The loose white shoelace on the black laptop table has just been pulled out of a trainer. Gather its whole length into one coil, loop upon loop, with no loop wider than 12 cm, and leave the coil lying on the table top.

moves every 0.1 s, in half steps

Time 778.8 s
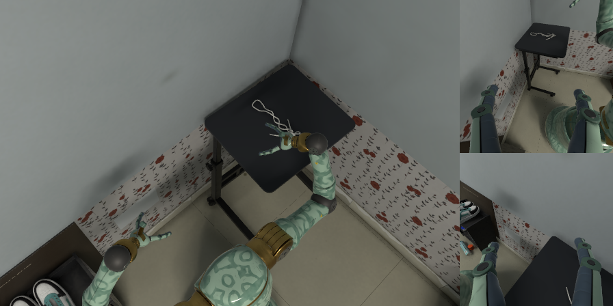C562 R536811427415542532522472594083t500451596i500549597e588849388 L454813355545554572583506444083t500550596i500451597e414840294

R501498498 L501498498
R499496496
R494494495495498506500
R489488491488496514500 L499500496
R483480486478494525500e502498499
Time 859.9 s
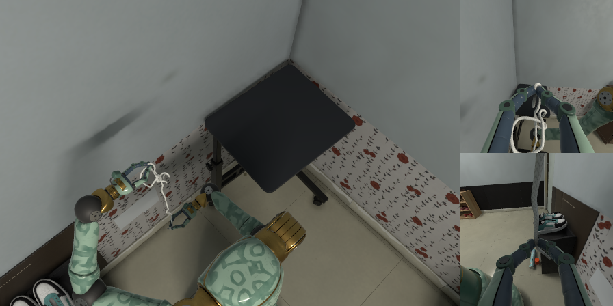C562 R461876375427524436434500576000t500494598i500505599e538857358 L454754373573504568568500427000t500504598i500495599e418800303

R503544500504500496500 L501486499
R501536499503500497500 L501488499
R501520499
hold
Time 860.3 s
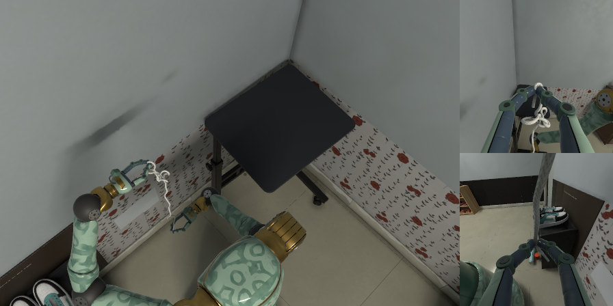C562 R461884375427527437434500575000t500494598i500505599e536857359 L454752373573504568568500427000t500504598i500495599e418799303

hold
hold
hold
hold
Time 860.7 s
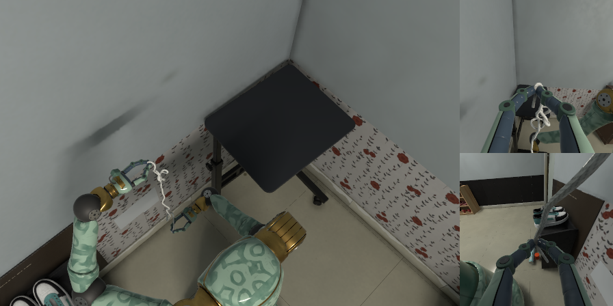C562 R461884375427527437434500575000t500494598i500505599e536857359 L454752373573504568568500427000t500504598i500495599e418799303

hold
hold
hold
hold
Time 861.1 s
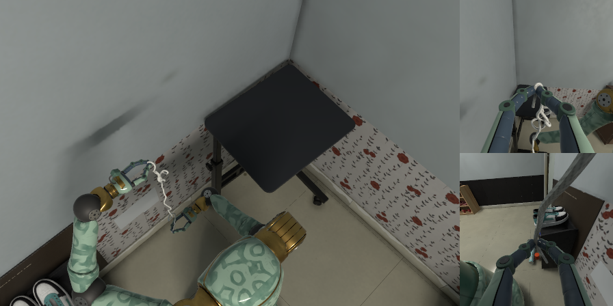C562 R461884375427527437434500575000t500494598i500505599e536857359 L454752373573504568568500427000t500504598i500495599e418799303

hold
hold
hold
hold
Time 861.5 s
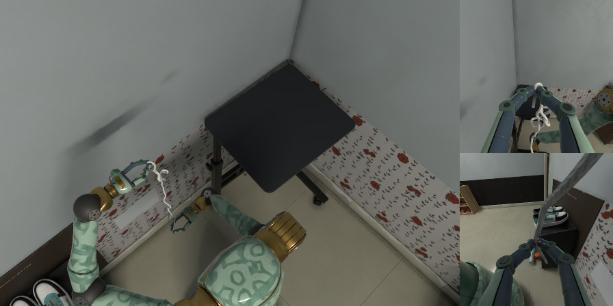C562 R461884375427527437434500575000t500494598i500505599e536857359 L454752373573504568568500427000t500504598i500495599e418799303

hold
hold
hold
hold
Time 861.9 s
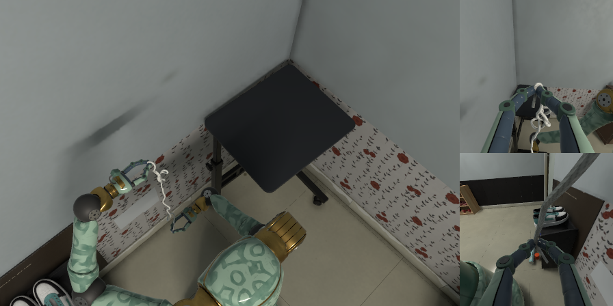C562 R461884375427527437434500575000t500494598i500505599e536857359 L454752373573504568568500427000t500504598i500495599e418799303

hold
hold
hold
hold
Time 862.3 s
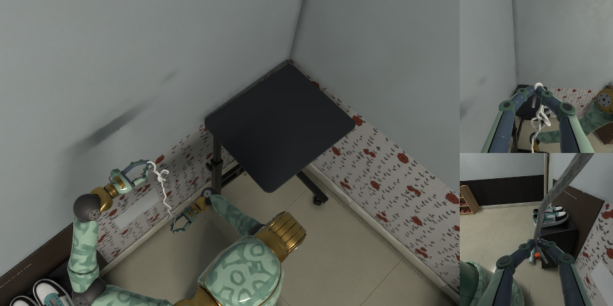C562 R461884375427527437434500575000t500494598i500505599e536857359 L454752373573504568568500427000t500504598i500495599e418799303

hold
hold
hold
hold
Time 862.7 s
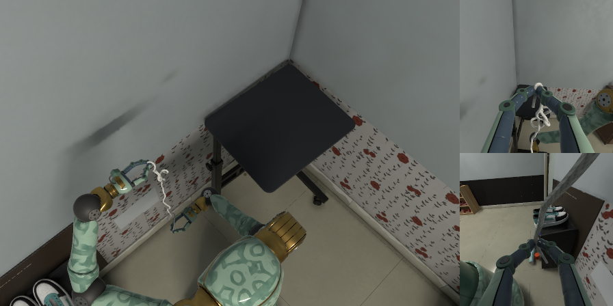C562 R461884375427527437434500575000t500494598i500505599e536857359 L454752373573504568568500427000t500504598i500495599e418799303

hold
hold
R513500509 L492504491
R527500524 L482512481
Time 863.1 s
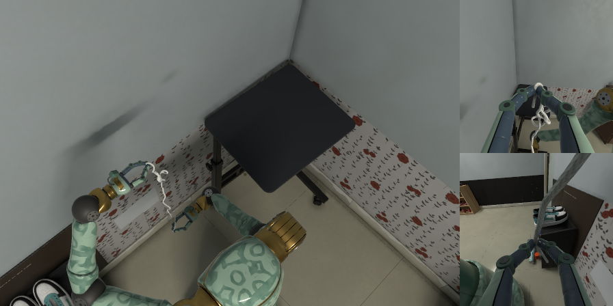C562 R463885376427527437434500575000t500494598i500505599e537857359 L452753372573504568568500427000t500504598i500495599e418799303

R539500534499500501500 L471520472
R546500541497500503500 L464526468
R549500544497500503500 L461528466
R549500544497500503500 L461528466
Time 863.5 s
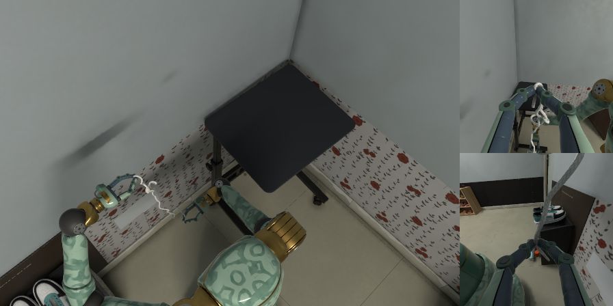C562 R473885385427525436434500575000t500494598i500505599e541855364 L444759365573504568568500427000t500504598i500495599e417804296

R549500544499500504500 L461526466
R549502544499500504500 L461526466
R549502544497500503500 L463526467
R548500542 L463526467e501512466
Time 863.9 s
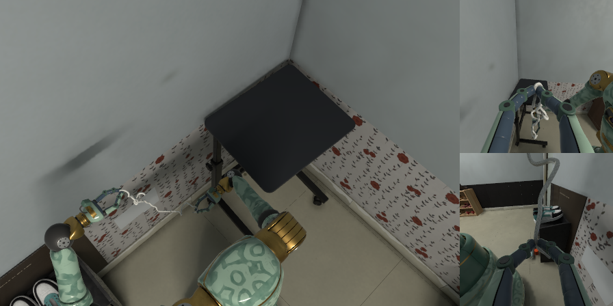C562 R483886395426522436434500576000t500494598i500505599e544853371 L435765358573504568568500427000t500504598i500495599e417809288

R540500536499500501500 L469522472
R531500528499500501500 L477516477
R518500516499500501500 L488508487
hold
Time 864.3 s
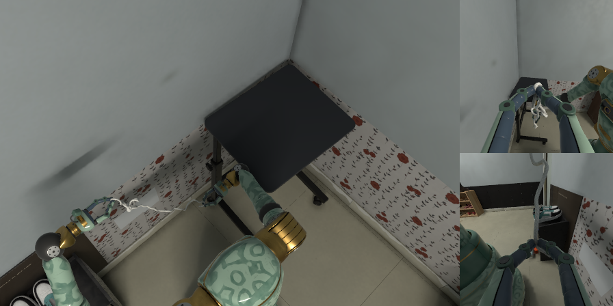C562 R489886400426520436435500576000t500495598i500505599e545850376 L430768354573504568568500427000t500504598i500495599e418810283

hold
hold
hold
hold
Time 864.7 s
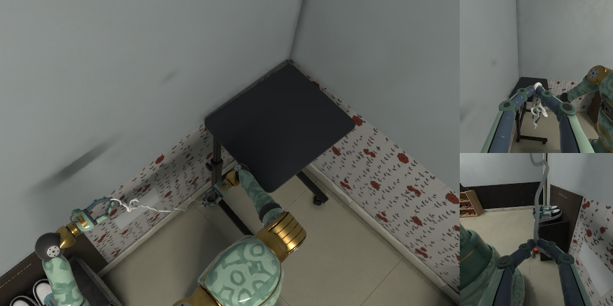C562 R489886400426521436435500576000t500495598i500505599e545850376 L430768354573504568568500427000t500504598i500495599e418810283

hold
hold
hold
R495502490501500499500 L491500489
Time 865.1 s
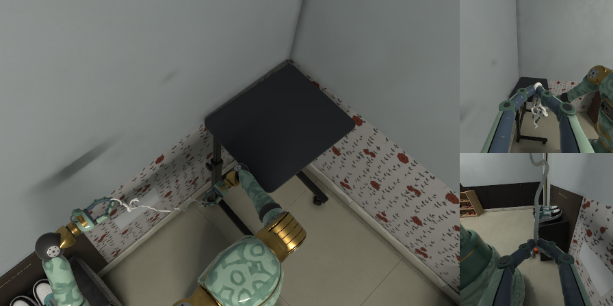C562 R488886400426521436435500576000t500495598i500505599e545850376 L430768354573504568568500427000t500504598i500495599e418810283

R488506481503500497500 L480500477
R483510474504500496500 L473498470
R480512471504500496500 L468498467
R478514470504500496500 L467500465
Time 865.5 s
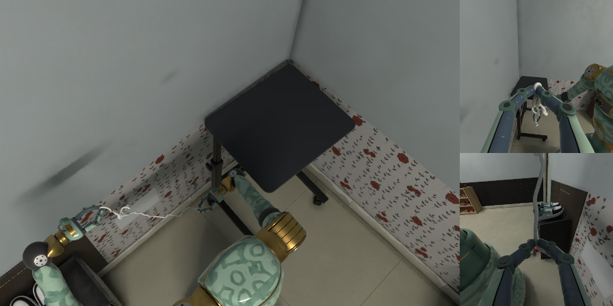C562 R484889395427525436434500576000t500495598i500505599e544852372 L423768348573504568568500427000t500504598i500495599e418810280

R478514470504500496500 L468498464
R478514470504500496500 L467498465
R480512471505500497500 L468498467
R483510474505500497500 L473498470
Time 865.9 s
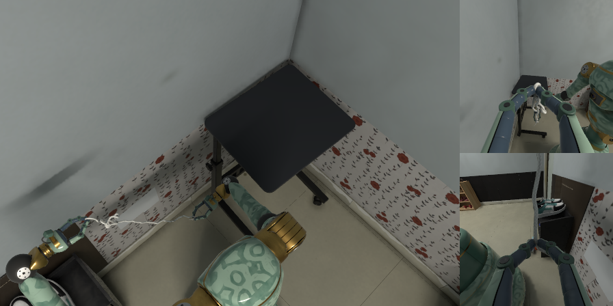C562 R479892389428529437434499576000t500494598i500505599e543854368 L416768340573504568568500427000t500504598i500495599e417808277

R487508478503500497500 L479498476
R492506488 L489498485
hold
hold
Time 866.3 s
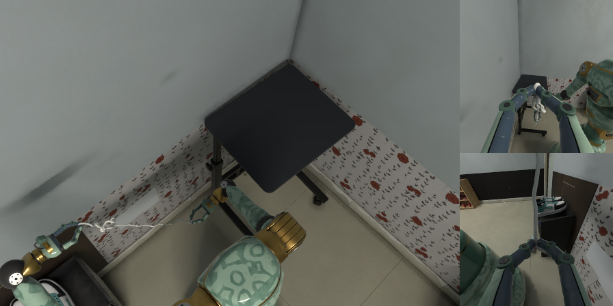C562 R477893386428531438434500575000t500494598i500505599e542855366 L413768338573504568568500427000t500504598i500495599e417807276

hold
hold
hold
L504500501
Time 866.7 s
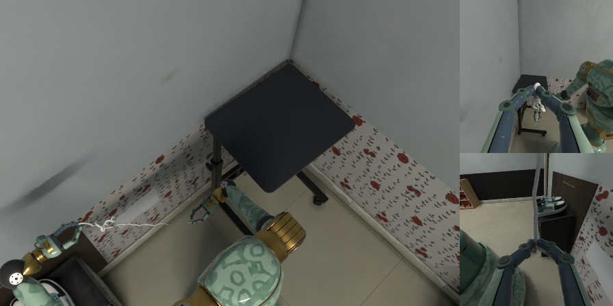C562 R477893387428531438434500575000t500494598i500505599e542855366 L413768338573504568568500427000t500504598i500495599e417807276

hold
R503498500
hold
hold
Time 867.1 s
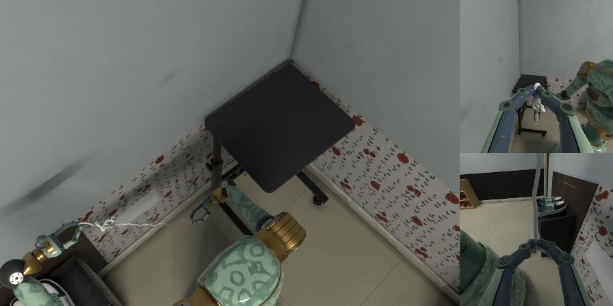C562 R478893387428531438434500575000t500494598i500505599e542855366 L413768338573504568568500427000t500504598i500495599e417808276

R506502502501500499500 L498494493
R510504506 L491492486
R510506509501500499500 L486490482
R509506508503500497500 L486490482
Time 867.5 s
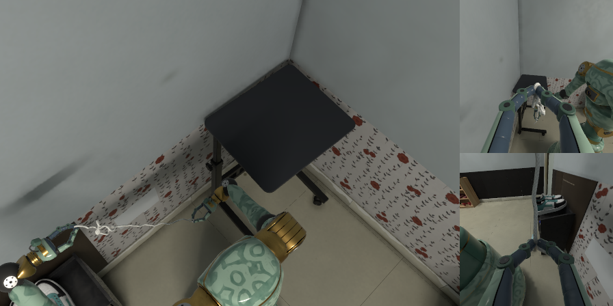C562 R479895388429532438434500575000t500494598i500505599e543854367 L410767335573504568568500427000t500504598i500495599e417806276

R510506506 L486490482
R510506506501500499500 L489492485
R507502504501500499500 L495494490
hold
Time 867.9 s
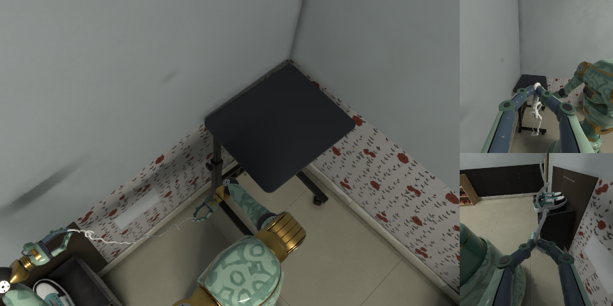C562 R480896389429534438434500575000t500494598i500505599e543854368 L408766333573504568568500427000t500504598i500495599e417804276

hold
hold
hold
hold
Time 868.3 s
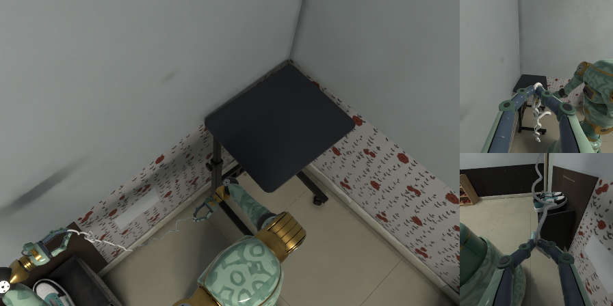C562 R480896389429534438434500575000t500494598i500505599e543854368 L408766333573504568568500427000t500504598i500495599e417804276

hold
hold
hold
hold
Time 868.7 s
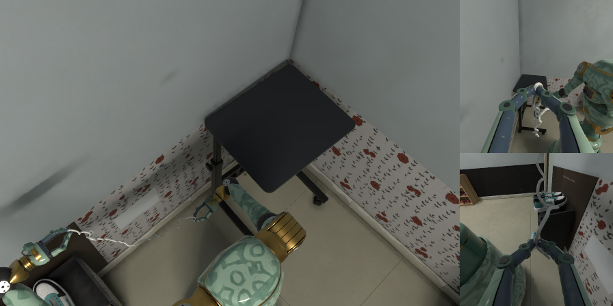C562 R480896389429534438434500575000t500494598i500505599e543854368 L408766333573504568568500427000t500504598i500495599e417804276

hold
hold
R503500500 L500486497
R504500501 L498472493
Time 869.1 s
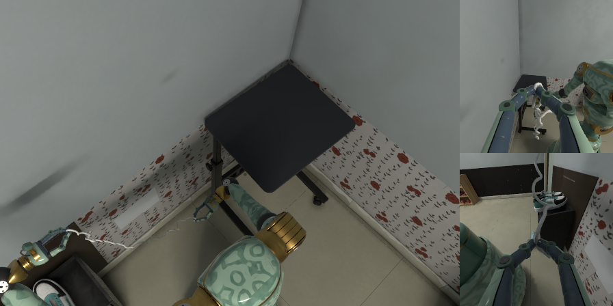C562 R480896389429534438434500575000t500494598i500505599e543854368 L407764333573504568568500427000t500504598i500495599e417804277

R504500504501500499500 L498464490
R504502504 L496462489
R506502502501500499500 L496462489
R506500502501500499500 L496462489
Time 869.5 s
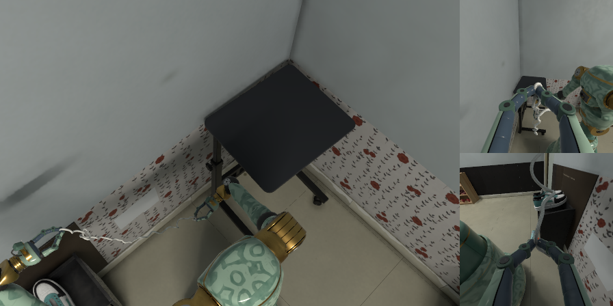C562 R481896390430536439434500575000t500494598i500505599e543854369 L406756330573504568568500427000t500504598i500495599e415798279

R506500502501500499500 L496462489
R506500502501500499500 L498462490
R506500502 L498464490
R504500501501500499500 L498468490
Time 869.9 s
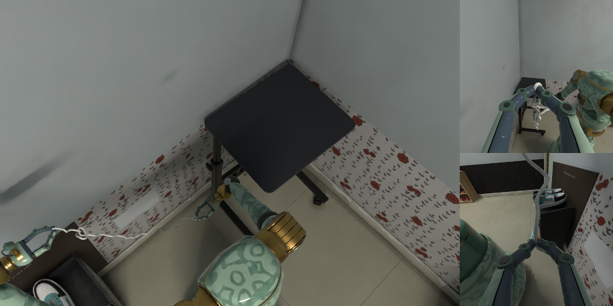C562 R482897391430537439434500575000t500494598i500505599e543854369 L404748328573504568568500427000t500504598i500495599e415791282

L500482494
R503500500
hold
L506498500
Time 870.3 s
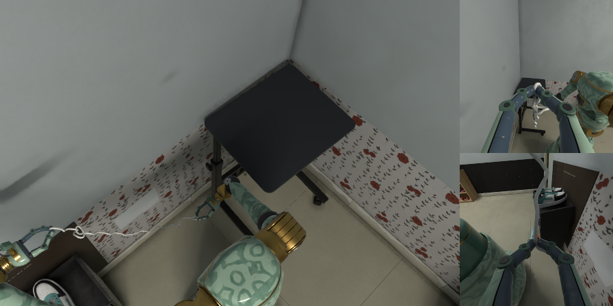C562 R482897391430537439434500575000t500494598i500505599e544854369 L404747328573504568568500427000t500504598i500495599e415789282

hold
hold
hold
hold
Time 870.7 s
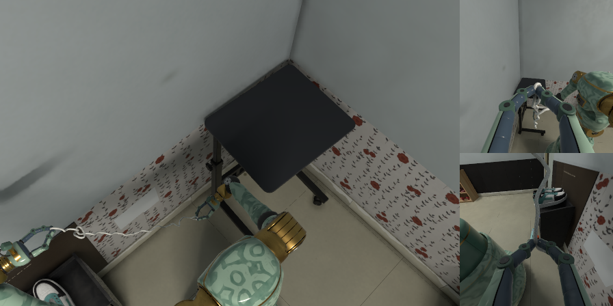C562 R482897391430537439434500575000t500494598i500505599e544854369 L404747328573504568568500427000t500504598i500495599e415789282

hold
hold
hold
hold
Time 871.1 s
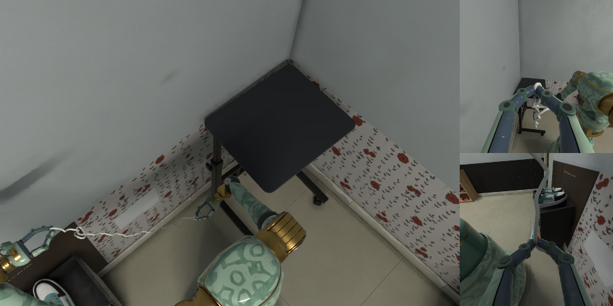C562 R482897391430537439434500575000t500494598i500505599e544854369 L404747328573504568568500427000t500504598i500495599e415789282

L507486501
L511472502
L514466502
L514464502
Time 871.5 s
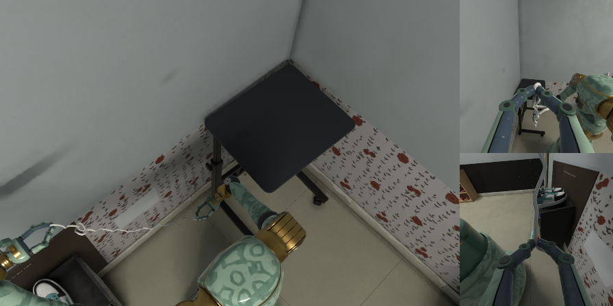C562 R482897391430537439434500575000t500494598i500505599e544854369 L406742328573504568568500427000t500504598i500495599e415786284

L514462502
L516462503
L516462503
L514462502
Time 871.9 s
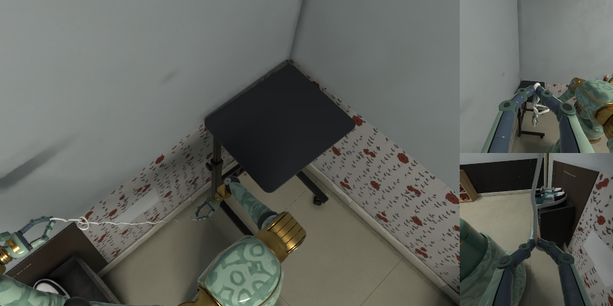C562 R482897391430537439434500575000t500494598i500505599e544854369 L408734329573504568568500427000t500504598i500495599e416780287

L514462502
L516462503
L516462503
L514464502
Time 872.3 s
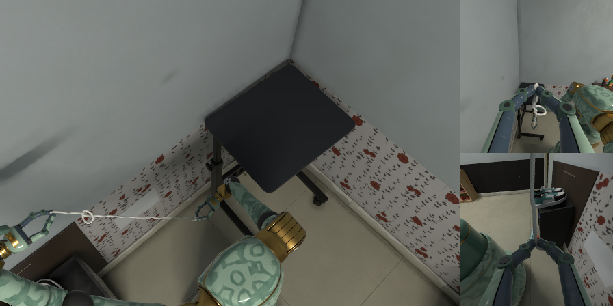C562 R482897391430537439434500575000t500494598i500505599e544854369 L410726330573504568568500427000t500504598i500495599e418773289

L514466502
L514470502
L510482501
hold
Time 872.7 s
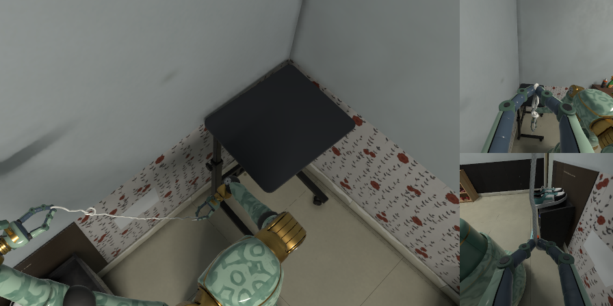C562 R482897391430537439434500575000t500494598i500505599e544854369 L412721330573504568568500427000t500504598i500495599e420768291

hold
hold
hold
hold
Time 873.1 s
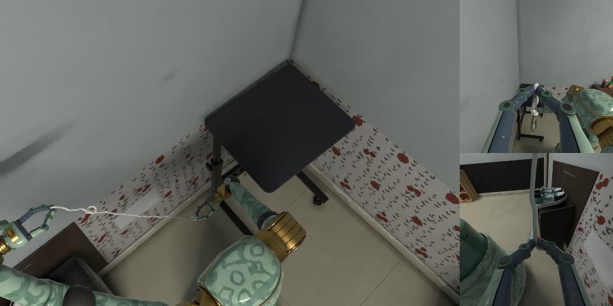C562 R482897391430537439434500575000t500494598i500505599e544854369 L412721330573504568568500427000t500504598i500495599e420768291

hold
L504498498
hold
hold
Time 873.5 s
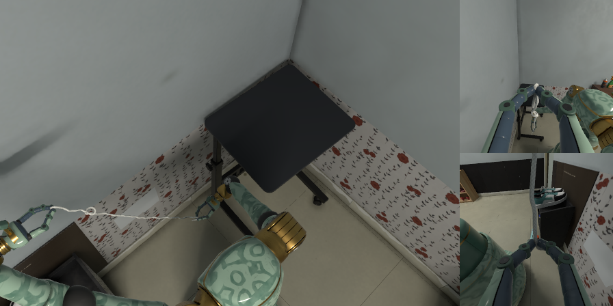C562 R482897391430537439434500575000t500494598i500505599e544854369 L412721330573504568568500427000t500504598i500495599e420768291

hold
hold
hold
hold
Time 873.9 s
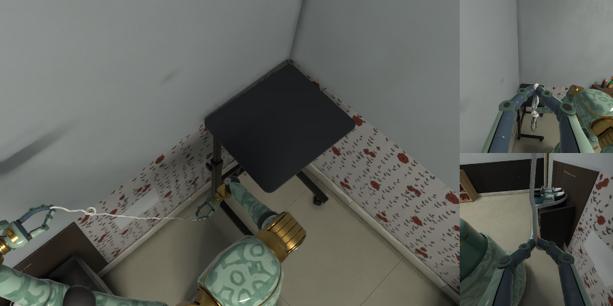C562 R482897391430537439434500575000t500495598i500505599e544854369 L412721330573504568568500427000t500504598i500495599e420768291

hold
hold
hold
R497496492499502499500 L513498512501498499500
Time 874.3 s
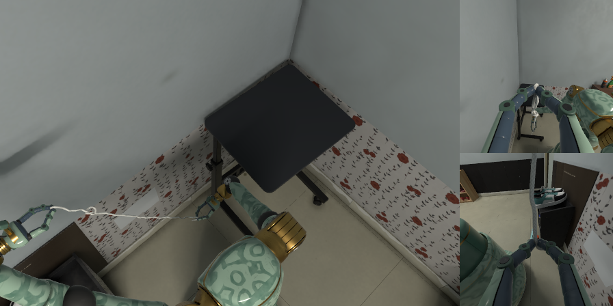C562 R482897391430537439434501576000t500495598i500505599e544854369 L412721331573503568568500427000t500504598i500495599e420768291

R489494485494502498500 L524494530504494498500e493522502
R482492476490504494500 L537492552507490495500
R475492467487506491500 L548490567508488494500
R472492462485506490500 L554490577509486492500
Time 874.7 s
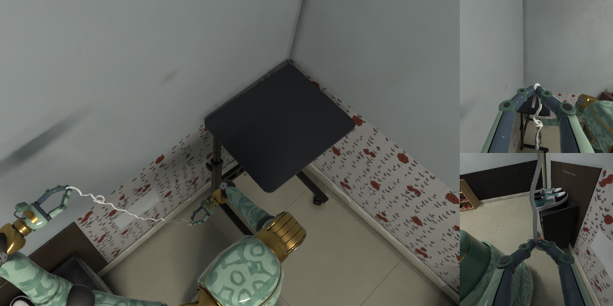C562 R477896385430536439437510577000t500495598i500505599e543855366 L420719343567497574574501433000t500503598i500495599e418773293

R469490462482508490500 L557488583511484494500
R468490461482508490500 L560488586511484494500
R468490461484508488500 L560486583511484491500
R469486462484506488500 L560486583511484491500e508504534
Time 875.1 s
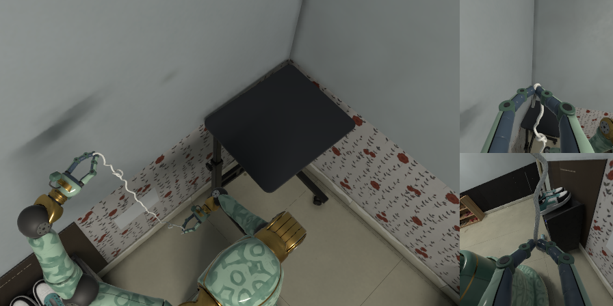C562 R470894377429534438444526578000t500495598i500505599e541856360 L433716362558487581582501442000t500503598i500495599e418778300

R471484464484506491500 L559488584511484494500e511498536
R472480465482508490500 L559492584511484494500e514498544
R474476466481508488500 L556498584512484492500e514500539
R473468468480508490500 L552514580512484492500e512508538
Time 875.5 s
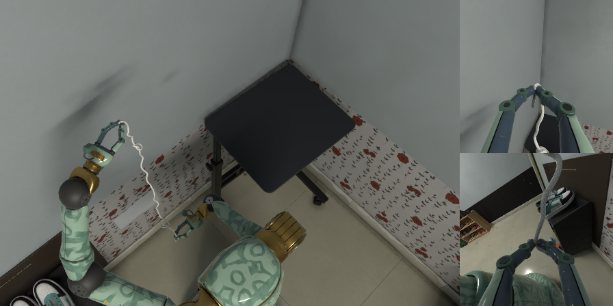C562 R463889369429531437451541577000t500495598i500505599e539858355 L444715381547477586588501452000t500503598i500495599e421777308

R474458469477508493500 L544530574509484492500e509516529
R477450474472504502500 L530542559501492499500e507516522
R479442479468500512500 L520546541493500505500e505516518
R482434484468500517500 L512554532490502505500
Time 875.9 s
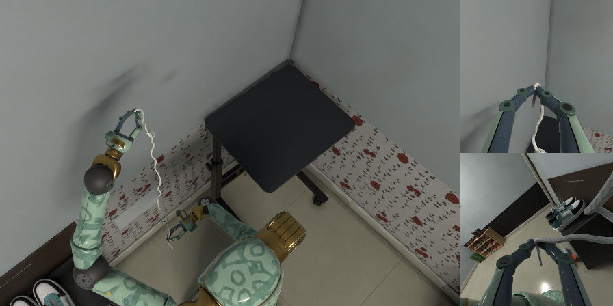C562 R458877364427515434450555567000t500495598i500505599e536858351 L450725393543478588590501456000t500503598i500495599e422780313

R488428489468500517500 L509562526489504504500
R493422493468498517500 L503572524488504505500
R493418496467498519500 L500578518489504506500
R494418498466500518500 L498580514489504506500
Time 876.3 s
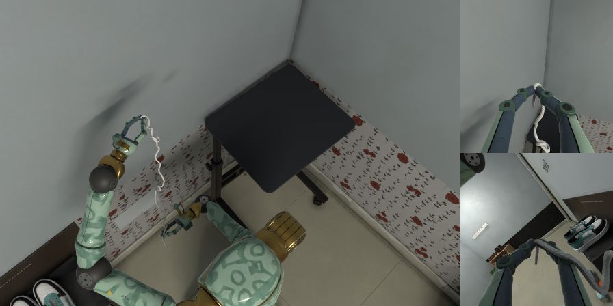C562 R456860363427488433442562552000t500495598i500505599e533858348 L450741398546487588589500454000t500503598i500495599e422788314

R496418499467500516500 L497580513489502506500i500523486
R496422499468500517500 L498578511489502506500
R494424500470500519500 L495580509489504506500
R496426502488504519500e489500498 L492588506490508505500
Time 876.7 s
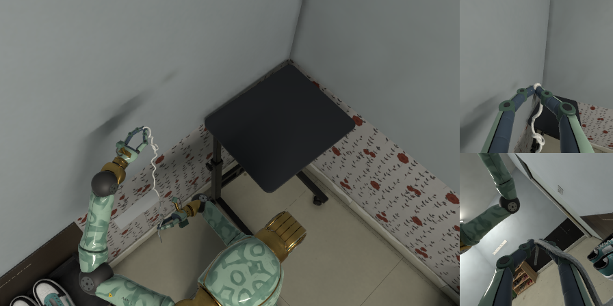C562 R454843363430465438434564539000t500495598i500505599e529857344 L449760401549496587587500451000t500503598i500495599e422797313

R497426503508510521500e493500507 L492594503493512505500
R498426506520512523500e488496511 L492598501493514505500
R499430507524512524500e481494512 L490598496495514503500
R499436507525514523500e480494514 L490600494496514504500
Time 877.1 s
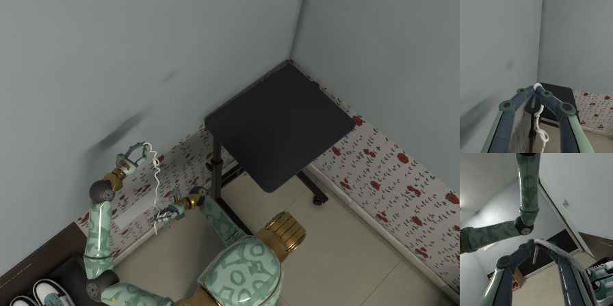C562 R453828365430462439429546553000t500495598i500505599e527857346 L446782400557501582582500443000t500503598i500495599e423811311

R498438509525514523500e480494514 L490598491496514504500
R499444507525514523500 L491596489495514503500
R499450507524514521500 L491596489495514503500
R500456506524510516500 L492596488496512504500
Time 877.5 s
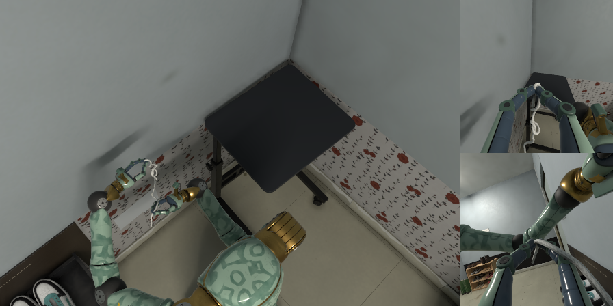C562 R453816367430463439429523567000t500495598i500505599e523856349 L443803398566506575575500434000t500503598i500495599e427822308

R500462506523508510500 L493596486499508501500e518538486
R502470504522508506500 L496598483501506499500
R503478503521506503500 L496598480501504499500
R503484503523504501500 L497592482501504499500
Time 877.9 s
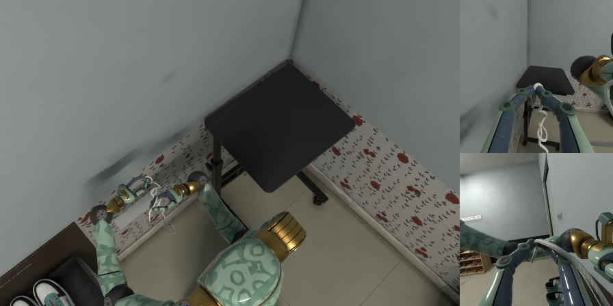C562 R452811368428471437432508573000t500495598i500505599e521854354 L442825395569505572573500431000t500503598i500495599e432831304

R503488503520504502500 L499584483501504499500
R503492503516504500500 L501566487501504499500
R503496500510504501500 L501544490
R501496499 L501522493
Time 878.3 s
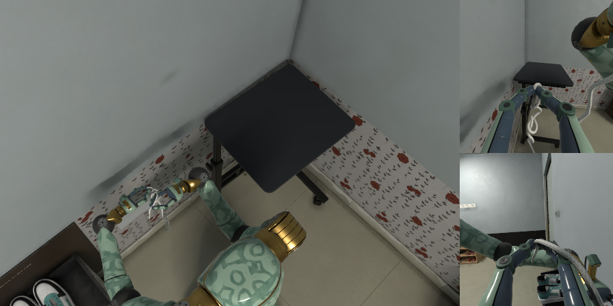C562 R452809368426477436434500576000t500495598i500505599e521853357 L441838392570504571571500430000t500503598i500495599e436837303

R501498499503500500500
hold
hold
hold
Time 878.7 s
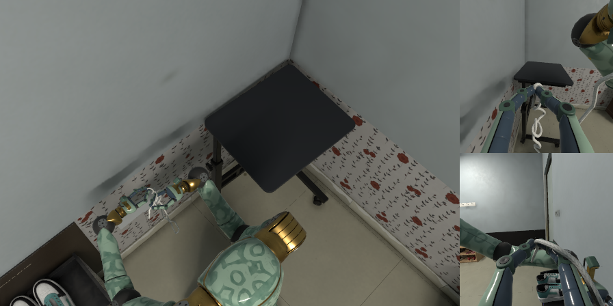C562 R452809368427478436434500575000t500495598i500505599e521853358 L442838392570504571571500430000t500503598i500495599e436837303

hold
hold
L501496499
hold
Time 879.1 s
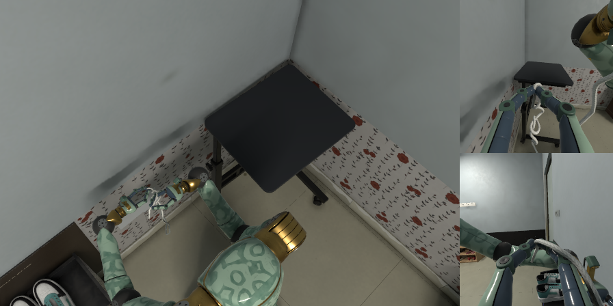C562 R452809368427478436434500575000t500495598i500505599e521853358 L441838392570504571571500430000t500503598i500495599e436837303

L501498499
hold
hold
hold
